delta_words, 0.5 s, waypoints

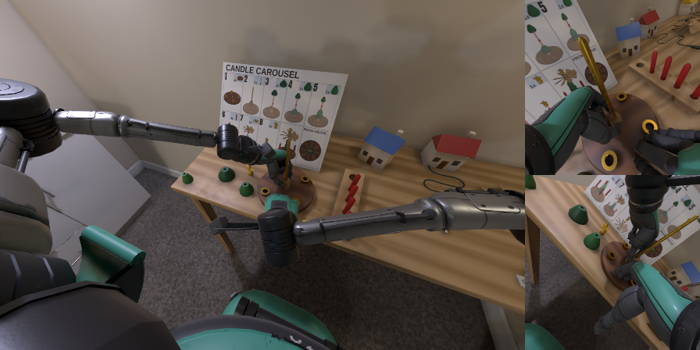R 6 444 207, 1 100 3, 11 -3 99, 96, tips 15 -12 123, 21 106 124, 4 106 125, -13 107 122, -28 104 102. L 45 424 333, 30 91 -27, -66 0 -76, 11, tips 15 -29 124, 15 -65 125, 6 -44 73, -10 -40 65, -21 -39 58. Base. Head 23 42. Camera 473, -4 76 65, 100 6 0

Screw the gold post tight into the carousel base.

R down 6 near 1 tipnear 2t500500500i500500500m500498502r500500500 L right 1 away 2 cw 31 close 11t501485495i503515496m500500494r500500494l501500495 B500500500
